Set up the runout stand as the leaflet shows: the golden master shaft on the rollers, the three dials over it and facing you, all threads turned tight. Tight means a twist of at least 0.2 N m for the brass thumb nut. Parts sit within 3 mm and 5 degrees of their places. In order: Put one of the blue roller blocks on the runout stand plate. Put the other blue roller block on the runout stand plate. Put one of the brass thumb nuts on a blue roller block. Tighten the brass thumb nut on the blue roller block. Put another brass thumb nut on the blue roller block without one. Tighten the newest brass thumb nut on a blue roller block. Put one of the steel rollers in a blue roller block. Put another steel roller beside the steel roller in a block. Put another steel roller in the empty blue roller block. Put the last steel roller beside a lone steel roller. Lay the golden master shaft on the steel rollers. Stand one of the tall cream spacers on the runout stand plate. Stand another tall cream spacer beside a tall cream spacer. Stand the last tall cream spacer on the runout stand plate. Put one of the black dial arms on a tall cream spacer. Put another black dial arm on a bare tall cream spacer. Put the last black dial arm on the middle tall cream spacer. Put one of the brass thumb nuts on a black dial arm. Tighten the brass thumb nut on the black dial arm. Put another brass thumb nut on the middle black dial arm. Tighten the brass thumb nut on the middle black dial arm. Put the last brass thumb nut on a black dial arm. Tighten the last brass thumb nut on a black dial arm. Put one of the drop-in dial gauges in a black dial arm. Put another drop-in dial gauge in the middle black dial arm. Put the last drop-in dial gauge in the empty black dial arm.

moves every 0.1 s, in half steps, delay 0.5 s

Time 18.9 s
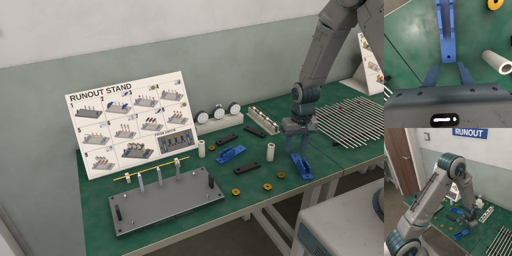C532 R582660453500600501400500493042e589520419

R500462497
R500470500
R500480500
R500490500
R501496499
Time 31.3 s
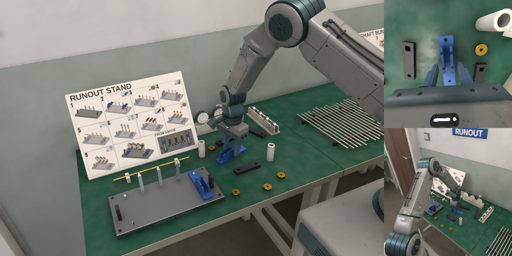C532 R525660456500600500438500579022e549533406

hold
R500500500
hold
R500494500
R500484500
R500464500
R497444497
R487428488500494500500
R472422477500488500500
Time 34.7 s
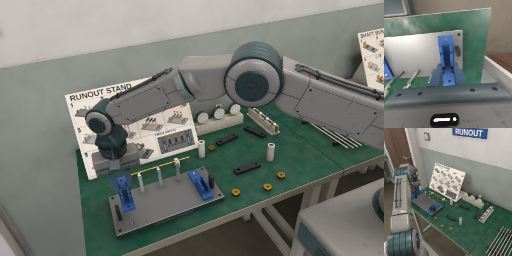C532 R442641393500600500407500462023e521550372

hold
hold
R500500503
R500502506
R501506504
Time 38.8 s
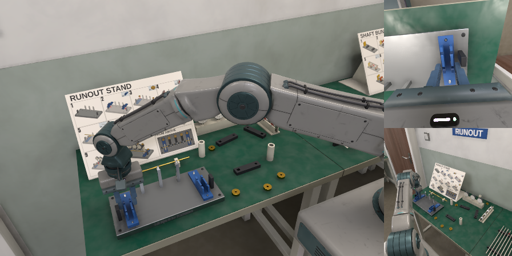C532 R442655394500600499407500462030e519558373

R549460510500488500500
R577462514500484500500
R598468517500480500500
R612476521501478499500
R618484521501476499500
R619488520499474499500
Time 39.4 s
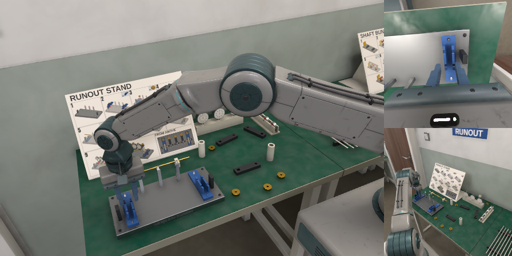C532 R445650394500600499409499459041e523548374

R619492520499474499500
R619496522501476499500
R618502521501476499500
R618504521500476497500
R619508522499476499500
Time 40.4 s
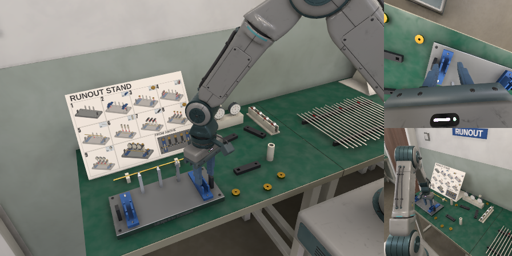C532 R505642404500600500434500425041e555512384

R590532517500482497500
R566536511501486499500
R538532506
R517522504500496500500
R506510500
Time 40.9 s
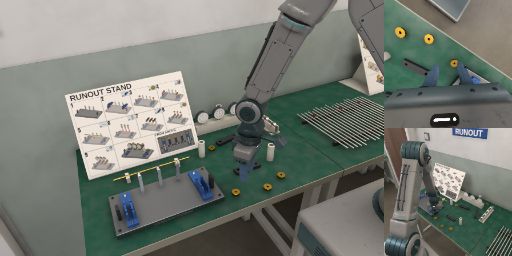C532 R536648410499600500453499412041e568508393

R503504500
hold
hold
R497508500
R497520500
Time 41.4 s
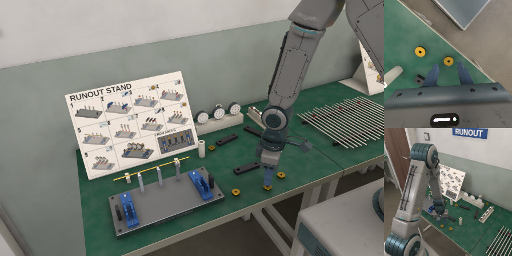C532 R548655412500600500461499408041e568511398

R496534498
R496540498501502499500
R497532500
R499520499
R501508499
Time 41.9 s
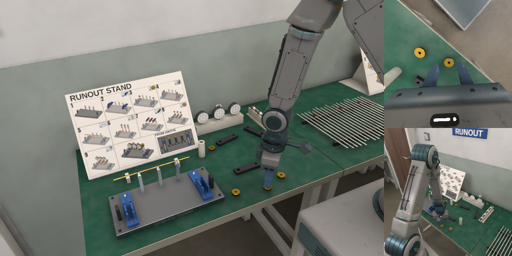C532 R548657412500600500461500408041e566513399

hold
hold
R500500500500500500460
hold
hold
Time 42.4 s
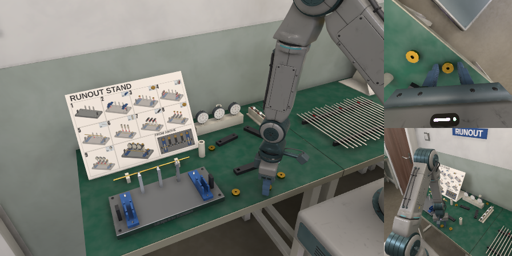C532 R548664411500600500461500408041e560518401

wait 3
R500492500
R499484501500498500500
R493470504500488500500
R483460505500476500500
R467452508500454500500
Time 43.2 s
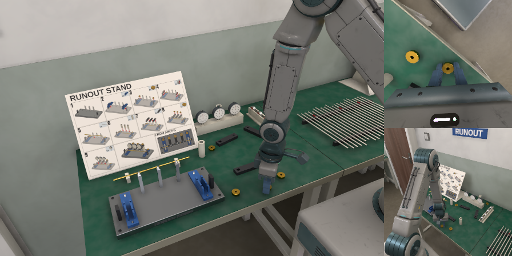C532 R548664411500600500461500408024e560518401

R453452513500434500500
R440456516500418500500
R434464519500410500500
R429470520500406500500
R429476520500404500500
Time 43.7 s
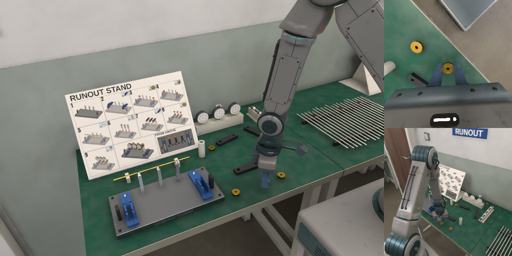C532 R544656412500600500479500402024e566513399

R431480519500404500500
R430484517500404500500
R430490517500404500500
R429496520501404501500
R431500519501404501500
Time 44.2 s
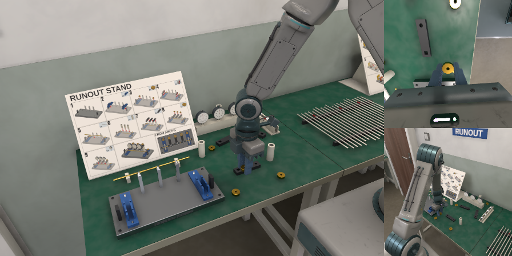C532 R526647417500600500558500419024e572513405

R430504517500404500500
R431510519500406500500
R435518518500412500500
R448524514501428501500
R460528509501446501500
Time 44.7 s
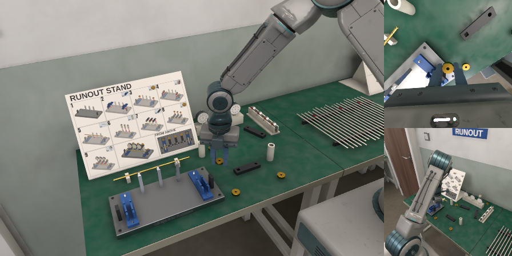C532 R507644422500600500600500495024e571524416

R477526504501468501500
R489520502500486500500
R499510501500494500500
hold
hold
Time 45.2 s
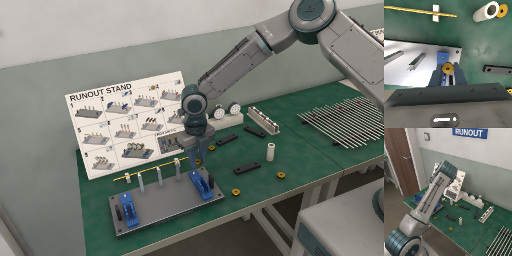C532 R492649426500600500578500562024e564540423

hold
R500500500
R497500497
R498502494
R498504494
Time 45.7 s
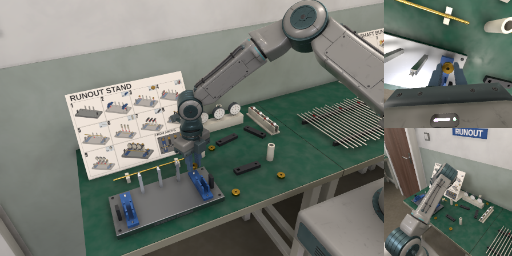C532 R490652427500600500573500568024e563543424

R500508497
R500508500
R500508500
R499508499
R500510500
R500510500
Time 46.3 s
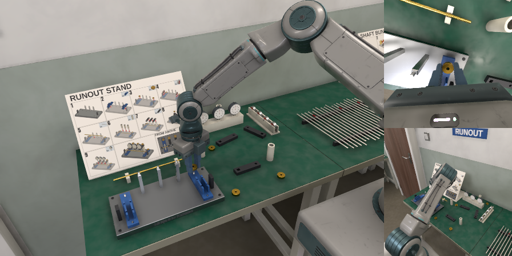C532 R490653426500600500574500568024e562543424

R500500500
hold
hold
hold
hold
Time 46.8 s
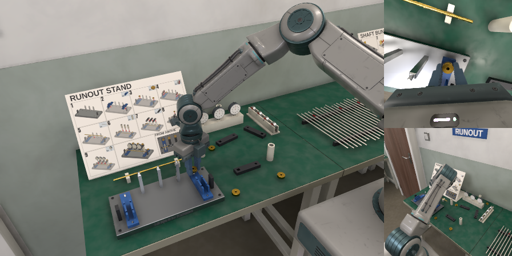C532 R490655426500600500574500568024e562545424

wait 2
R500498500
R500496500500502500500
R503498500
R503504500
R500508500
R500508500
R500496500
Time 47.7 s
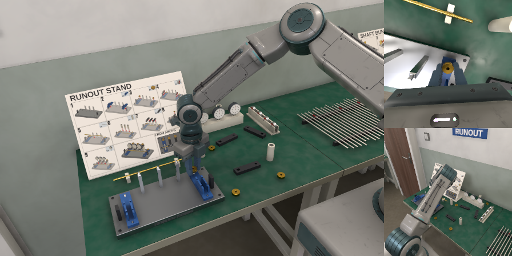C532 R490655426500600500574500568024e562544424

hold
hold
hold
hold
hold
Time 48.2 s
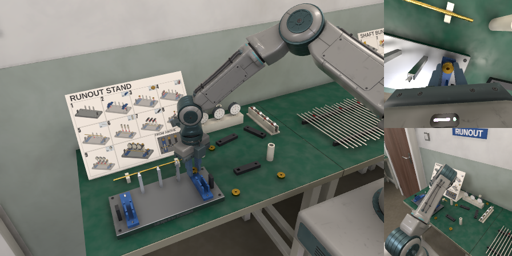C532 R490656426500600500574500567024e561545424

hold
R500498500500498500500
hold
R501502501
R500506500
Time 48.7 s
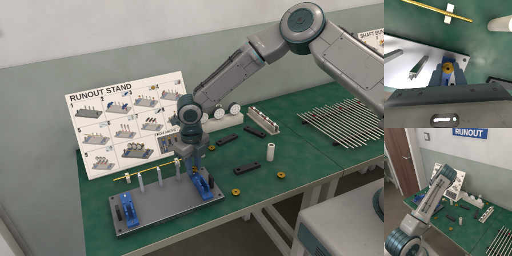C532 R490655426500600500574500567024e562544424

R500508500
R500498500
hold
hold
hold
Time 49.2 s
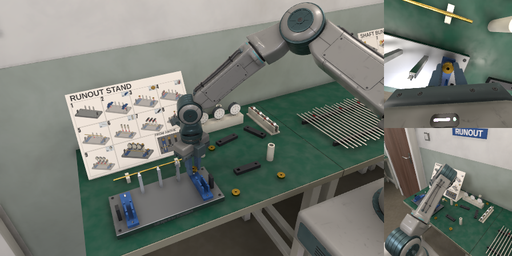C532 R490655426500600500574500568024e562544424

hold
hold
R500500500
R500502500
R500504500
hold
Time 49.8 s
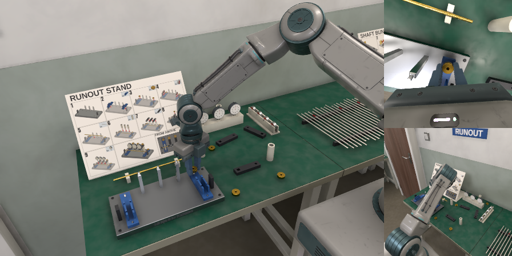C532 R490655426500600500574500568024e562544424

hold
R500502500
hold
R500502500
R501502501
R501504501
hold
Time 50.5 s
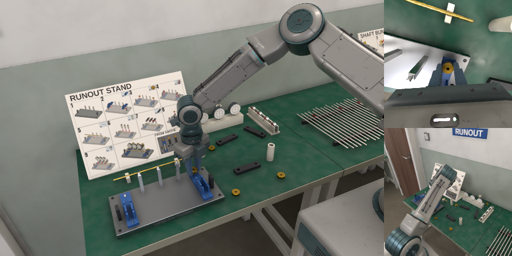C532 R490656426500600500574500568024e561545424

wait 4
R501502499
hold
R499502501
R499504501
hold
R500502503
hold
R501502504
hold
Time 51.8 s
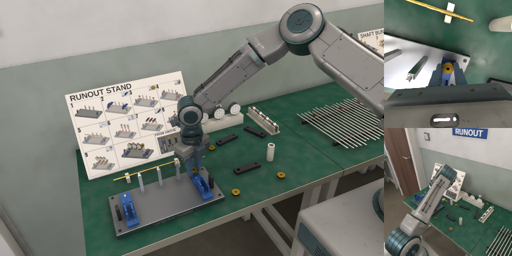C532 R490656426500600500574500568024e561545424

R503504503500500500500
R504502502
hold
R503504500
R504504499
R503502497
R500502497
R500504497
R499504496
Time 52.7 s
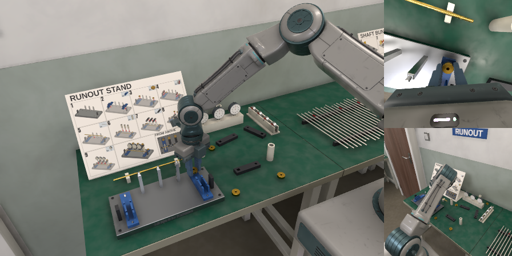C532 R490656426500600500573501568024e562545424

R497504497
R496502498
hold
R494502500
R493504501
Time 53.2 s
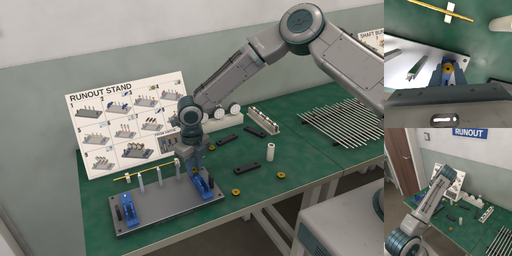C532 R490656425500600500574500568024e561545424

R494502503
hold
R497502503
R499502501
R500502500
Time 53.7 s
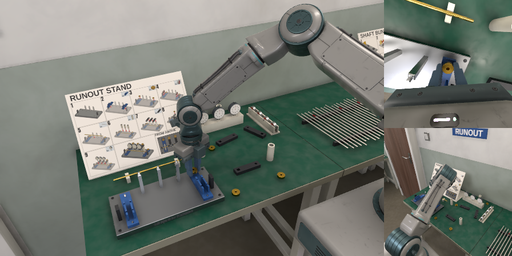C532 R490656426501600500574500568024e561545424

R503502500
R504502499
hold
hold
hold
hold
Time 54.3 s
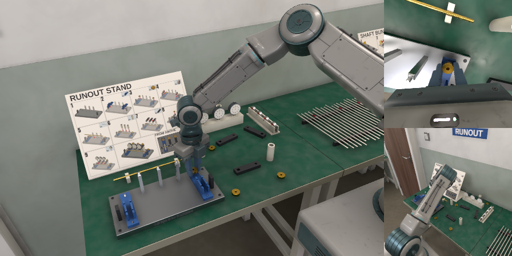C532 R490656426500600500573500568024e561545424

R503504500
R504504502
R507504502
hold
R508502503
hold
R505504503
R503504503500500500500
R501506501
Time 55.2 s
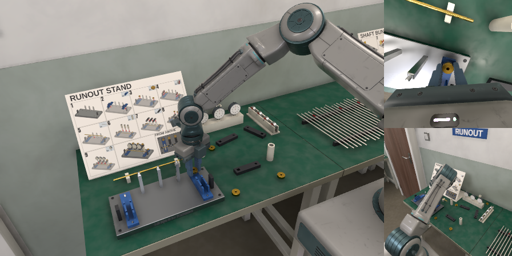C532 R490656426499600500573501568024e562544424

hold
R501504501500500500500
hold
R501504501
hold
R501502501
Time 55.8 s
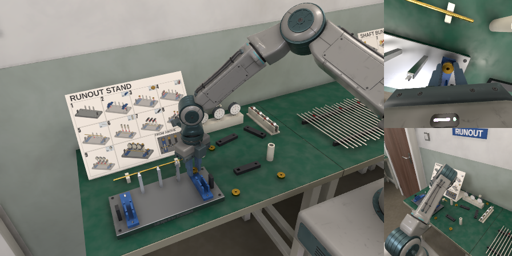C532 R490656426499600499573501568024e562545424

hold
R499502501
R496500498
R499498499
R501496501
R503498503
hold
R501502501
R501504501
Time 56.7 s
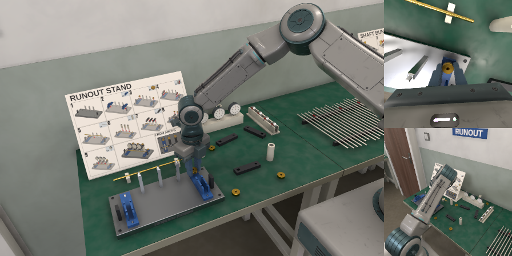C532 R490656426499600500573501568024e562545424

R501504501
R501504501
hold
R505504503
hold
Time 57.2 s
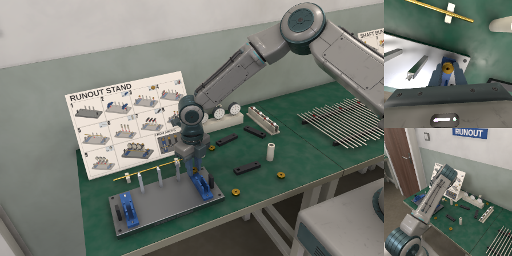C532 R490656426499600499573501568024e562544424

R507504502500500500500
R510504502
R513504502
hold
R508504500
R507504502
R504504502
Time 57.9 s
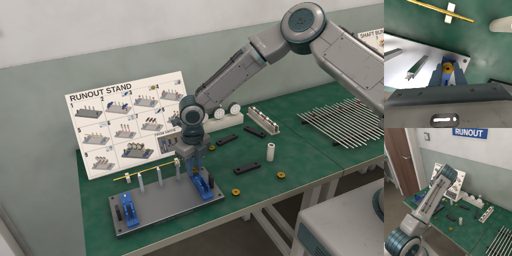C532 R490656426497600499573502568024e563544424

R501504501
R499504501
R497504500
R497502500
hold
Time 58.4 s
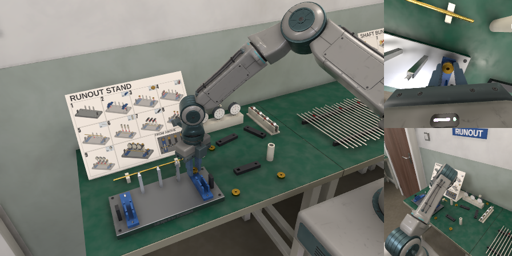C532 R490656426498600499573502568024e562544424

R499502499
R497504497
hold
R500502497
R499502496
R500502494
R499502493
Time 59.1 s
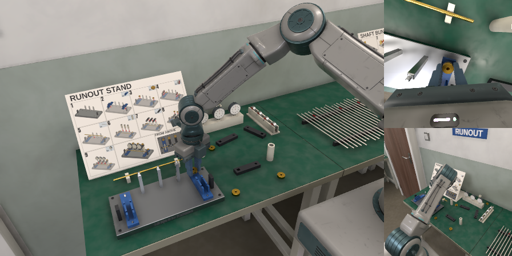C532 R490656426499600500573501568024e562544424

R499504493
R499502490
R498502489
R496502487
R496504490
R497502494500498500500
R496502496
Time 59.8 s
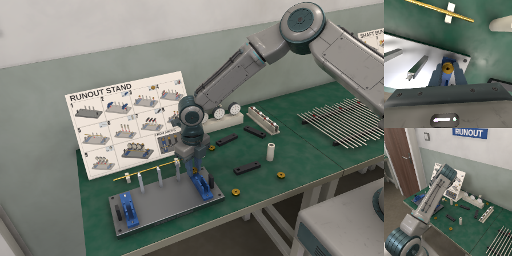C532 R490656425498600500573501568024e562544424

R497500497
R500498500
R500496500
R501496501
R500500500
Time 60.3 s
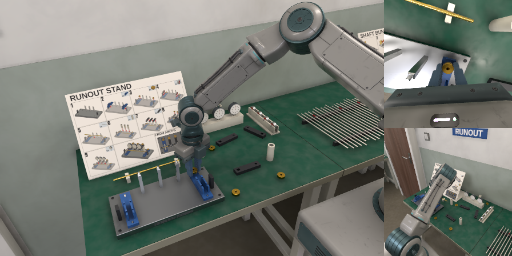C532 R490656425499600501573500568024e561544423

R500504500
R501504501
R501502501
R501504501
hold
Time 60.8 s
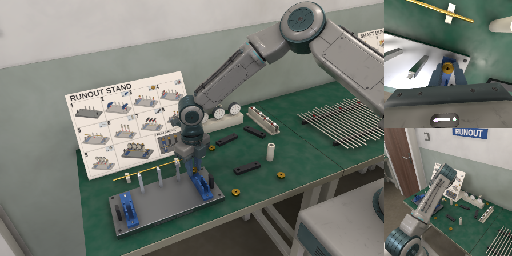C532 R490656426498600501573501569024e562544424

hold
R500502500
R493502504
R491502505
R494502508
hold
R495500507
R498496504
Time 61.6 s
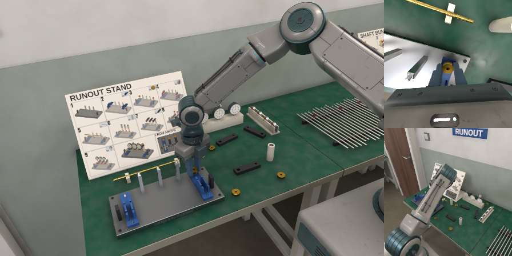C532 R490656426499600500573501568024e562544424

R500496503
R503498500
R503502500
R501504501
R501504501
hold
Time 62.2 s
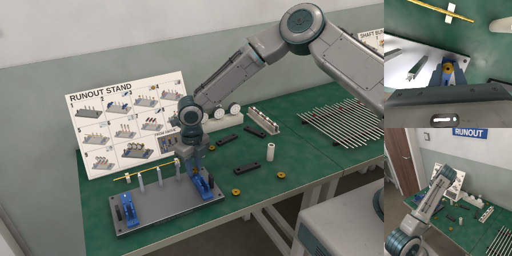C532 R490656426499600500573501569024e562544424

R500504500
hold
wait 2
R501502499
R501502501
hold
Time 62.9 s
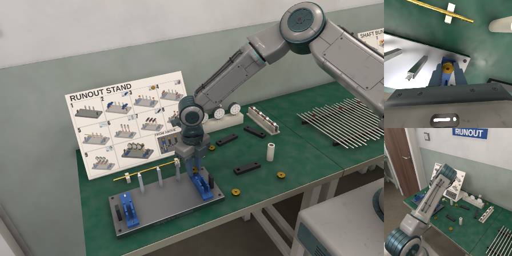C532 R490656426498600501573501568024e561544424

R501504504
R504502504
R507502505
R508504506
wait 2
R507502507501502499500
R504502504
R503504503
R501504501
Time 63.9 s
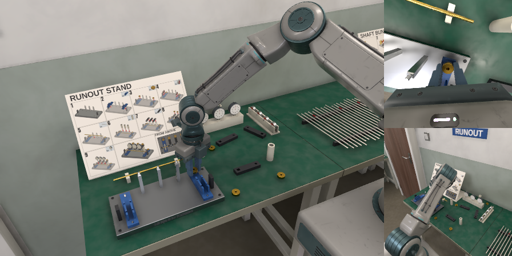C532 R490656426498600500573502569024e562544424

R500504500
R499502499
hold
R499502499
hold
R497504497
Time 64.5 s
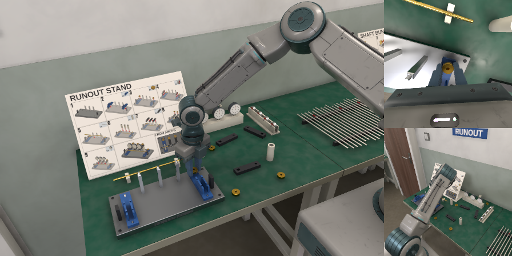C532 R490656426498600501573501568024e562544424

R499502499
R501502499
R502502496
R503502495
R502504493
hold
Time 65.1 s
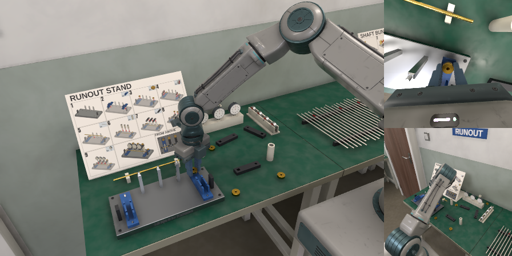C532 R490656426498600501573500568024e561544423

R499502493
R500498494
R499496496
R499496499
R499498499
R499502499
hold
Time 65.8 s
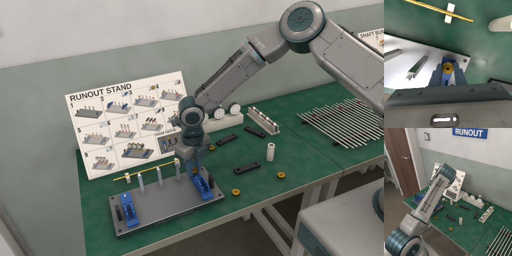C532 R490656425498600502573500568024e561543423

R499502499
R499504499
hold
hold
R500502500
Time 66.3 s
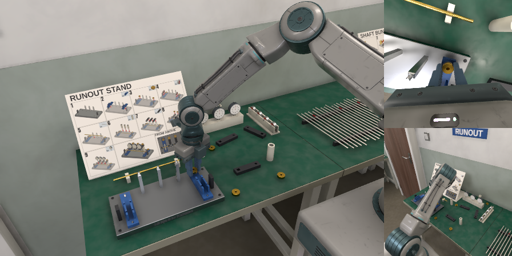C532 R490656425499600501573500568024e561543423

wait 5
R500500500499500499500
R500502500497500497500
hold
hold
R500502500500550500500
R500502500500600500500
R500502500500620500500
R500502500500620500500
